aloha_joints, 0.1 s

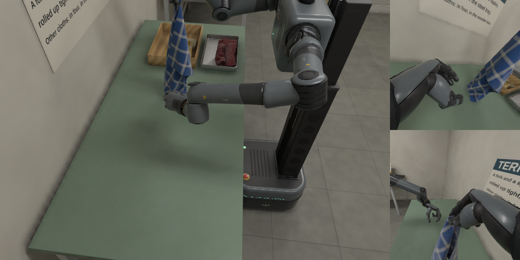R joints 67 15 -4 96 76 -100 20, 545 41 487, -27 44 -86, 57 79 22, 0, tips 17 39 125, 24 53 125, 6 49 125, -14 43 56. L joints 27 100 -42 108 165 -34 -18, 516 274 204, -9 -81 -58, -99 14 -4, 35, tips 17 -21 123, 26 -72 124, 6 -72 125, -13 -41 67. Torso joints 668. Base. Camera 391 1151 963, 5 -68 -73, -100 -8 1
[0.468, 1.740, -0.730, 1.884, 2.880, -0.585, -0.317, 0.36, 0.017, -0.021, 0.123, 0.026, -0.072, 0.124, 0.006, -0.072, 0.125, -0.013, -0.041, 0.067, 1.174, 0.260, -0.064, 1.671, 1.320, -1.749, 0.350, 0.00, 0.017, 0.039, 0.125, 0.024, 0.053, 0.125, 0.006, 0.049, 0.125, -0.014, 0.043, 0.056, 0.668, 0.000, 0.000, 0.000]

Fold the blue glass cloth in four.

[0.391, 1.728, -0.648, 1.884, 2.880, -0.587, -0.304, 0.36, 0.017, -0.021, 0.123, 0.026, -0.072, 0.125, 0.006, -0.073, 0.124, -0.013, -0.041, 0.067, 1.210, 0.302, -0.083, 1.604, 1.435, -1.748, 0.258, 0.00, 0.019, 0.063, 0.115, 0.023, 0.041, 0.120, 0.006, 0.039, 0.119, -0.013, 0.042, 0.057, 0.669, 0.000, 0.000, 0.000]
